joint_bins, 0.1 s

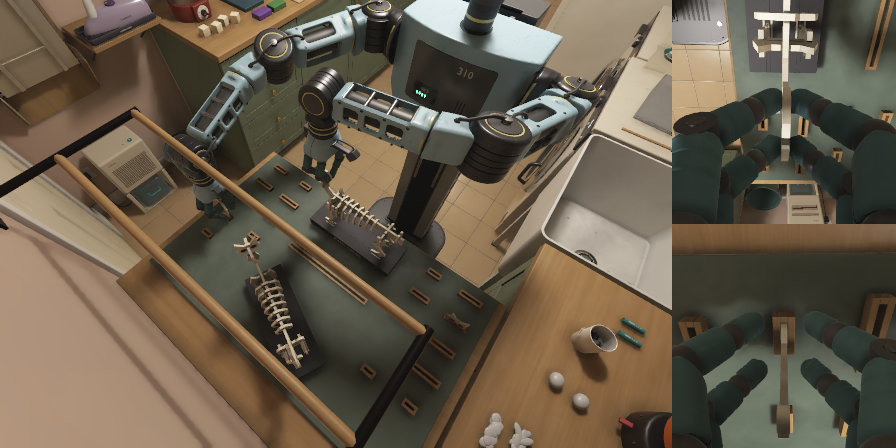R joints 90 32 -114 42 -72 74 8, 617 -346 933, 0 0 -100, -100 0 0, 24, tips 19 -20 131, 19 20 131, -19 20 131, -19 -20 131. L joints 101 -7 -91 72 -79 91 80, 425 -122 1082, 1 0 -100, 100 2 1, 1, tips 19 10 130, 19 -7 130, -19 -8 131, -19 9 130. Torso joints 751. Base. Camera 778 194 1661, -39 -30 -87, -63 78 1

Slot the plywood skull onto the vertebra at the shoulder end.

128 128 128 128 128 128 128 53 128 128 128 128 128 128 128 128 128 128 128 128 128 128 128 128 128 128 128 1 128 128 128 128 128 128 128 128 128 128 128 128 128 128 128 128
